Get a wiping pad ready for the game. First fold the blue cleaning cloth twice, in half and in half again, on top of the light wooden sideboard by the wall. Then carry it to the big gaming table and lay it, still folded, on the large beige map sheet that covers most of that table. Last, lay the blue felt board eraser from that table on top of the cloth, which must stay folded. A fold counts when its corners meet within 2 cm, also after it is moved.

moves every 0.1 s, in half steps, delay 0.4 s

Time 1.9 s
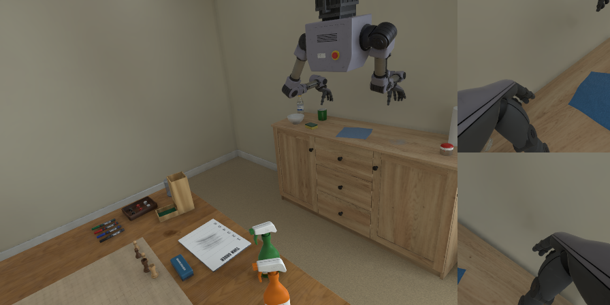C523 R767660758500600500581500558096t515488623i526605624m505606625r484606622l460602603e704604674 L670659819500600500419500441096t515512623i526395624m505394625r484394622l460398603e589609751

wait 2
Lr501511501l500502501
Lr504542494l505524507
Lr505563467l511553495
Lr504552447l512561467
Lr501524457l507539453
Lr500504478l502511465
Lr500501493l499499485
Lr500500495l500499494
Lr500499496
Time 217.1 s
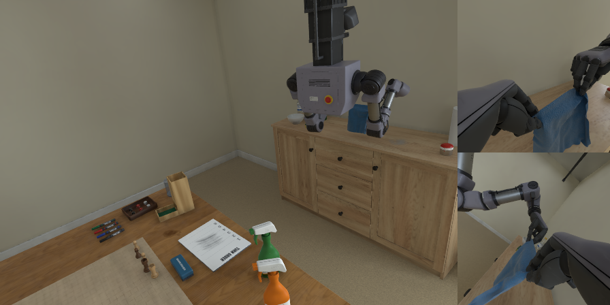C523 R717655729475590536449456574000t514540625i521551626m505547624r488543556l472540551e690664653 L691655759531585457411510455000t515460625i521448626m505453625r488457556l472460551e619667717

hold
hold
hold
hold
hold
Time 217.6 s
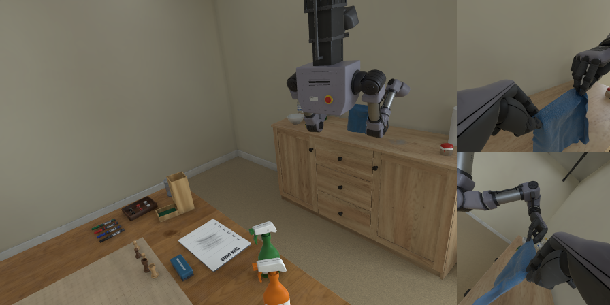C523 R717655729475590536449456574000t514540625i521551626m505547624r488543556l472540551e690664653 L691655759531585457411510455000t515460625i521448626m505453625r488457556l472460551e619667717

hold
hold
hold
hold
hold
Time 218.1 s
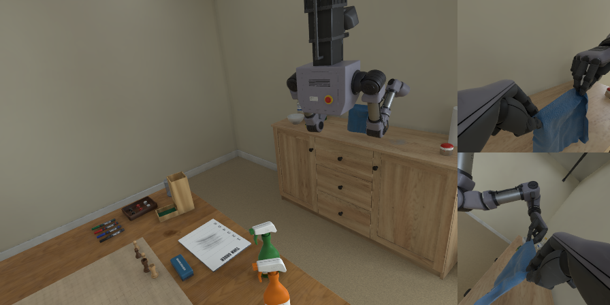C523 R717655729475590536449456574000t514540625i521551626m505547624r488543556l472540551e690664653 L691655759531585457411510455000t515460625i521448626m505453625r488457556l472460551e619667717

hold
hold
hold
hold
hold
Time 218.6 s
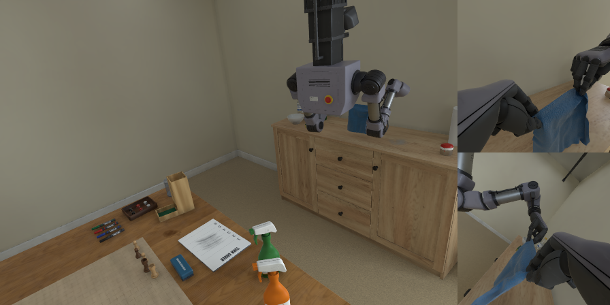C523 R717655729475590536449456574000t514540625i521551626m505547624r488543556l472540551e690664653 L691655759531585457411510455000t515460625i521448626m505453625r488457556l472460551e619667717

hold
hold
hold
R508522503502496494500 L503520506494494500500
R509542507507490491500 L509540511490490497500
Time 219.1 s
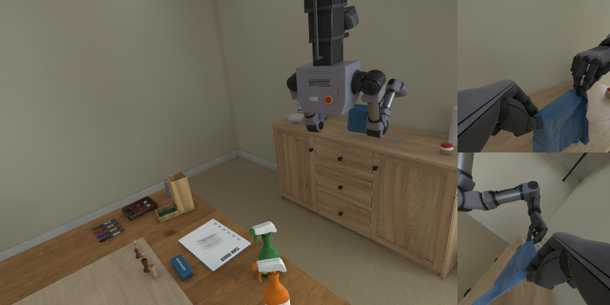C523 R717655729475590536449456574000t514540625i521551626m505547624r488543556l472540551e690664653 L691655759531585457411510455000t515460625i521448626m505453625r488457556l472460551e619667717

R511552509509488489500 L511552513486486497500
R513550511509490487500 L513552513486486499500
R519550516507492489500 L519550518488488499500
R524550520507496491500 L524550522492488499500
R530550525507498491500 L528550526496488500500
R534550529505500490500 L532552529496488500500
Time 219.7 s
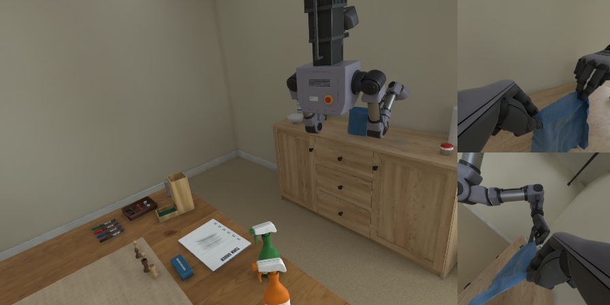C523 R718662730477589538442456569000t514540625i521551626m505547624r488543556l472540551e690665652 L692662760535582454415508449000t515460625i521448626m505453625r488457556l472460551e615669715

R536546531505500492500 L533548533498488502500
R536546531504500494500 L535548533498490502500
R538548529505502492500 L538548531498490502500
R536548529505502492500 L536548531498490502500
R536546529503502492500 L534546531498490502500
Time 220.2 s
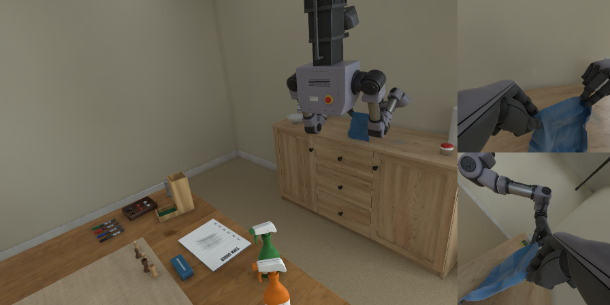C523 R725675736483589543435457563000t514540625i521551626m505546624r488543556l472540551e692664653 L699675766540578452421503439000t515460625i521448626m505453625r488457556l472460551e615669714

R536544529503504492500 L534546531500490502500
R534544527503508490500 L534544531502492504500
R530542525503512490500 L532542529501496506500
R528540526503512490500 L530540529503498508500
R530540527501512490500 L530540529503498508500
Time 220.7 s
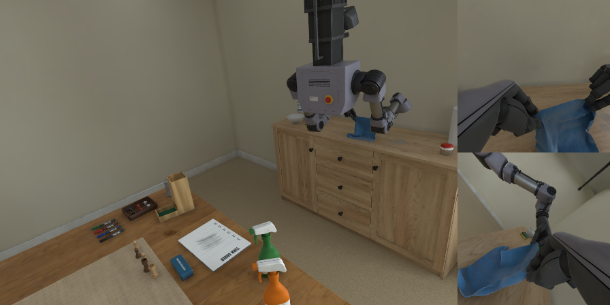C523 R734687745488588547433458561000t514540625i521551626m505546624r488543556l472540551e698660657 L708687774542578453426500433000t515460625i521448626m505453625r488457556l472460551e620667718

R532542527501514490500 L532540527503496508500
R530540527503514490500 L532540529503496508500
R530542527503512490500 L532542529503498508500
R532540527503512490500 L530540529503498506500
R528536524501512490500 L528536526503498506500
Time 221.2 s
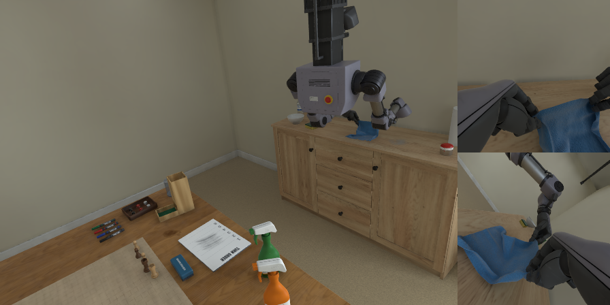C523 R742699752498587549436462566000t514540625i521551626m505546624r488543556l472540551e702656661 L717699781539581456428496430000t515460625i521448626m505453625r488457556l472460551e628662724

R523532518501510492500 L522532522501498506500
R515520511500506494500 L513518515502498504500
hold
hold
hold
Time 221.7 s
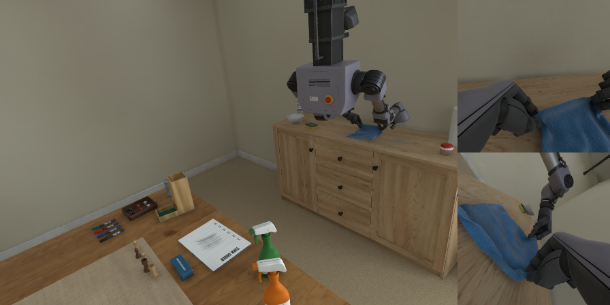C523 R750709759511586551440465572000t514540625i521551626m505546624r488543556l472540551e706650667 L725709788534584458430493429000t515460625i521448626m505453625r488457556l472460551e637653732

hold
L500502502i498519491
R504500498500502500500t504524489i499488495m500495496r500499502l500499502 Lt503477489i499511495m500507494r500501502l500501502
Rt502503497i500503499m500509500r500499505l501498505 Lt501497497i501495500m500492499r500503506l500501504
Rt501489500i501513500m500515501r500497507l500499506 Lt500512499i501493498m500486499r500502506l501503506
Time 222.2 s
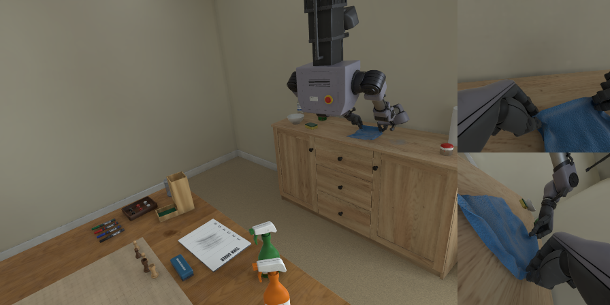C523 R751712760514585551441466573000t514540625i521551626m505547624r488543556l472540551e708647669 L726712790533585459431492429000t515460625i521448626m505453625r488457556l472460551e640649735

Rt501485500i501515499m500518502r500498508l500500506 Lt500515500i501486499m500483500r500503507l501502506
Rt501484501i501514499m500517502l500499505 Lt499516501i501487499m500484501r500501506l500501505
Rt500493500i501507500m500508501 Lt500507501i501492501m500492501
Rt500499500i500501500m500501500 Lt500501501i500499501m500498501
R500498500t500501500i500499500m500499500 L498500502t500500501i500500501m500500501
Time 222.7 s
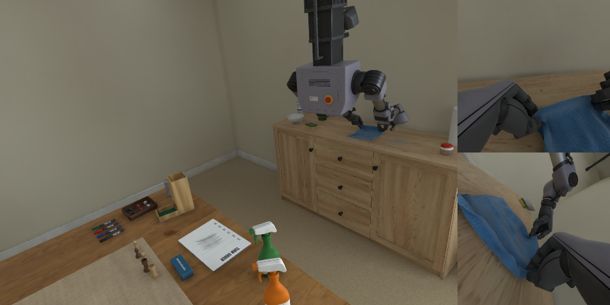C523 R752712760514585551441466574000t514540623i521556626m505554624r488541560l473538555e708647668 L726712790533585459431492428000t516459623i521444626m505446624r489459560l473461555e640649735

R503498486500502500500 L491498511t500500499
R508498473498506500500t500498500i500501500m500501500 L482496521502500498500t500500499
R509498467498508500500 L478496524t500501500i500499500m500499500
R509494467498508502500i500502500m500502500 L478496524502500498500
R509490467496508504500t500498500i500502500m500502500 L478490524504500498500t500503500i500498499m500498499
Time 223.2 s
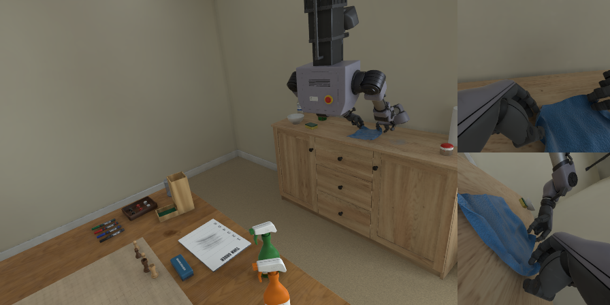C523 R752712760514585551442466574026t515527624i522567625m505567625r489540566l473538560e708647668 L726712790533585459431492428026t515474625i522433626m505433625r489460566l473462559e640649735

R509484463494512505500 L474484522504500498500t500501500i500499500m500499500
R503476458489516511500t500497500i500503500m500503500 L470476518506502499500t500504500i500496500m500496500
R500468456484520519500t500499500i500502500m500502500 L466468517508504499500t500501500i500498500m500498500
R497464460482522521500t500496500i500504500m500504500 L465468509508504501500t500504500i500496500m500496500
R493466463484524521500t500499500i500501500m500501500 L466468503508504501500t500501500i500499500m500499500
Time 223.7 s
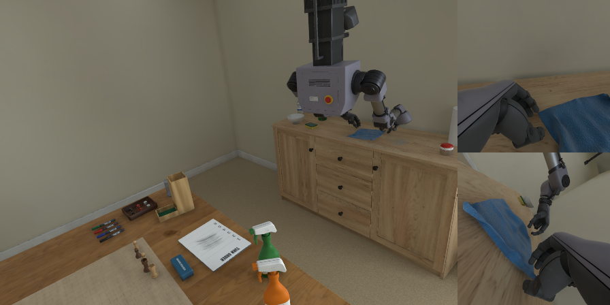C523 R754710752516586547447467578030t515524624i522569625m505569626r489540566l473538560e703656660 L721710796534585461431495428028t515475625i522432626m505432625r489460566l473462559e636651738

R491474469490526521500t500496500i500504500m500504500 L468474495506504500500t500504500i500496500m500497500
R490482477494528522500t500498500i500501500m500501500 L473480490504504500500t500501500i500499500m500499500
R491482483496528520500t500496500i500504500m500504500 L475484486504502500500t500504500i500496500m500496500
R489484485496528520500t500499500i500501500m500501500 L475484484504502500500t500501500i500499500m500499500
R487486483496528522500t500496500i500503500m500503500 L473486482502504500500t500504500i500496500m500496500
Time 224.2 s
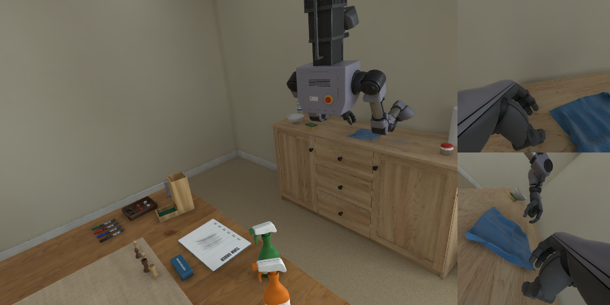C523 R754702740510594533468472590037t515521624i523573625m505573626r489540566l473538560e697662653 L712702800534588466429500430036t515479624i523428625m505427625r489460566l473462559e628657736

R487486483496528522500t500499500i500501500m500501500 L471486482504504500500t500501500i500499500m500499500
R487486483496528520500t500496500i500503500m500503500 L474486480504504500500t500504500i500496500m500496500
R485484483496528520500t500499500i500501500m500501500 L474486480504504500500t500501500i500499500m500499500
R485484483496528522500t500497500i500503500m500503500 L473484482t500504500i500497500m500497500
R487486483496528522500t500499500i500501500m500501500 L471486482502504500500t500501500i500499500m500499500
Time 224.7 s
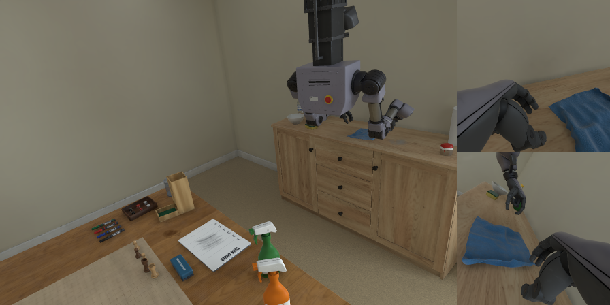C523 R751698735499596528498472596044t515518624i523576625m505576626r489540566l473538560e691666649 L705698796533589469427503432042t515482624i523424625m505424625r489460566l473462559e621662731

R488486481496528522500t500497500i500503500m500503500 L473484482504504500500t500504500i500497500m500497500
R488486481496528520500t500499500i500501500m500501500 L473486482504504500500t500501500i500499500m500499500
R487486483496528520500t500496500i500503500m500503500 L473486482504504500500t500504500i500497500m500497500
R485486483496526520500t500499500i500501500m500501500 L471486482504504500500t500501500i500499500m500499500
R487486483496526520500t500497500i500503500m500503500 L473486482504502500500t500503500i500497500m500497500
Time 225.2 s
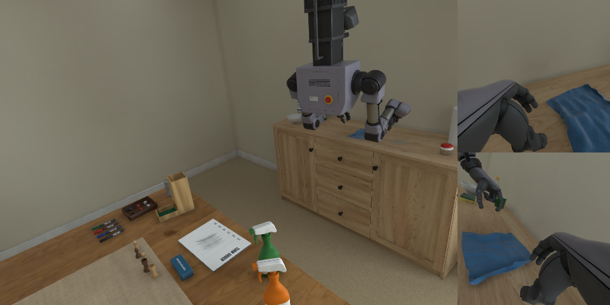C523 R747694730487596526528478593051t515514624i523579625m505580626r489540566l473538560e684668647 L697694791532590471425505434050t515486624i523421625m505420626r489460566l473462559e615666726

R487488483496524520500 L477488482502502500500
R493492491497516512500i500502500 L487492489502502500500i500498500
R498496498
Ri500501500
hold
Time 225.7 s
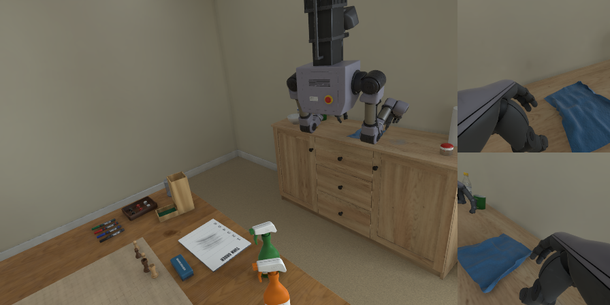C523 R743690725476593528555489583056t515511624i524582625m505582626r489540566l473538560e678669646 L690690786530592474423508437056t515488624i524418626m505418625r489460566l473462559e608669722

L500500500
hold
B497503498
B489511492
B479523485
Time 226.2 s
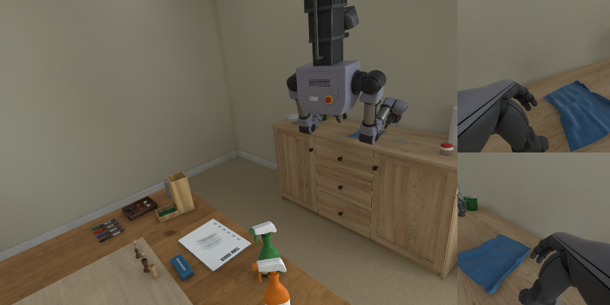C523 R742688724474592529561493579059t515510624i524584625m505584626r489540566l473538560e677669646 L688689785530592475422508438059t515490625i524416626m505416625r489460566l473462559e607670721

B470534479
B465539475
B465539474
B470534478
B478525484
B488513491
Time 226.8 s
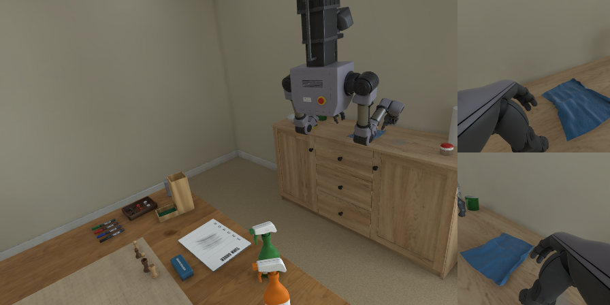C523 R733688719475592530564493577060t515510624i524584625m505584626r489540566l473538560e665669645 L682689783529592473420508441059t515490625i524416626m505416625r489460566l473462560e598670722

hold
hold
hold
hold
hold
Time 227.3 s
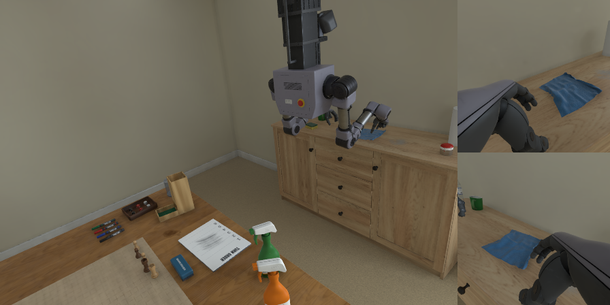C523 R715689714477592532569493572060t515510624i524584625m505584626r489540566l473538560e643669644 L668689780527592472416508446059t515490625i524416626m505416625r489460566l473462559e582670725

hold
R510508521t500501500i500499500m500499500 L526508496t500499500m500501500
R521518542502502500500t500502500l500500499 L553516494498500500500t500498500i500501500r500500499
R531520557r500500499 L573520494498500498500l500500499
R531524563502504502500t500503500i500497500m500497500r500500501l500500499 L579524492498498498500t500497500i500503500m500503500r500499500l500500501
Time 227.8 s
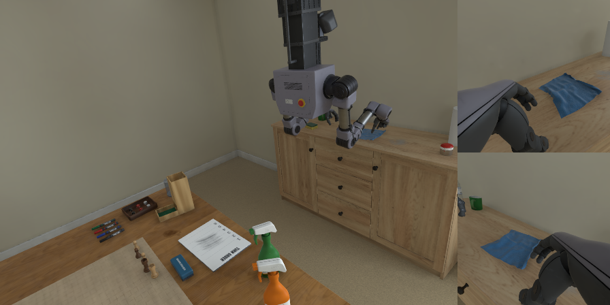C523 R717688713477592531569493572060t515510624i524584625m505584626r489540566l473538560e644669644 L670689780527592472416508446059t515490625i524416626m505416625r489460566l473462559e582670725

R531528567502504502500t500501500i500499500m500499499r500500501 L581528489t500499500i500501500m500501500l500500499
R533526565502504500500t500501500i500499500m500499499r500500499 L581526491498500498500m500501500r500500499
R533526567504504500500t500502500i500497500m500497500r500500499l500500501 L585526491t500498500i500502500m500503500r500501500l500500499
R533526567t500504500i500495500m500496500r500500501 L583524491498498498500t500496500i500505500m500505500l500500501
R533528565502502500500t500504500m500496500r500500501 L581526489t500496500m500505500r500500501
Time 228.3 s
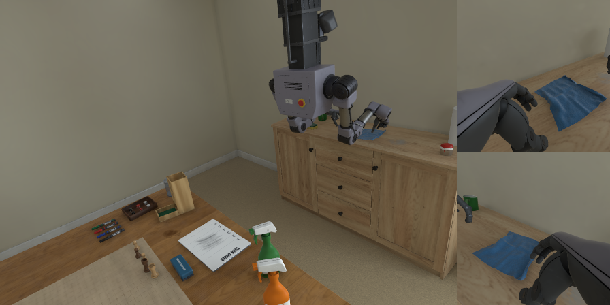C523 R722693725476591533570493571056t515512624i524583625m505583626r489540565l473538559e649666651 L684693778528591470416508446056t515488625i524417626m505417626r489460566l473462559e594666723

R531528565502504500500t500504500i500495500m500495500 L579528490t500496500i500505500m500505500
R527526556502504500500t501500500i500499500m500500501 L569526492500498498500t500499500i500501500m500501500
R518530546t500501500m500500501r500500499l500500499 L555528491t500499500i500501500m500501500r500500499l500500499
R507536531500502498500i500499500m500499500r500500499l500500499 L535536491502500500500i500502500m500501500r500500499l500500499
R499538516498502498500t500501500i500499500 L517538493504500502500t500499500i500501500
